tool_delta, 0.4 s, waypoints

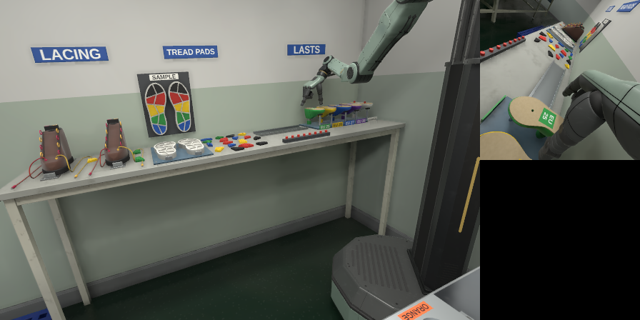R 437 145 1514, -5 100 3, -94 -4 -33, 82, tips 19 -13 148, 19 125 148, 8 53 90, -13 48 80. Base. Camera 1111, -2 31 95, 100 7 0

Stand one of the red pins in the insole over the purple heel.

R517513493503495513481t500514501i500486501m500500499r500500500 B500500500
